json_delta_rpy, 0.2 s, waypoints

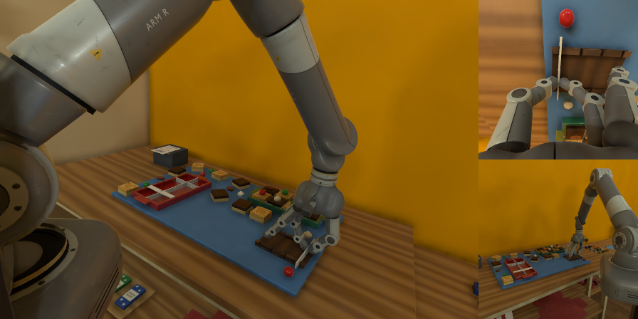R 335 -488 41, 0 0 -100, 64 77 1, 0, tips 0 -12 176, 30 104 173, 0 10 178, -30 101 173. Base. Camera -200 -232 437, 94 -10 -32, -8 -99 9

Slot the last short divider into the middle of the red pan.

{"arm": {"position": {"x": 0.7, "y": 0.0, "z": 3.9}, "rotation": {"roll": -1.8, "pitch": 1.4, "yaw": 0.0}, "thumb": {"thumb_x": 0.0, "thumb_y": 5.3, "thumb_z": -2.0}, "index": {"index_x": 0.0, "index_y": 6.0, "index_z": -4.0}, "middle": {"middle_x": 0.0, "middle_y": -7.1, "middle_z": -2.5}, "ring": {"ring_x": 0.0, "ring_y": 0.1, "ring_z": -0.1}}}
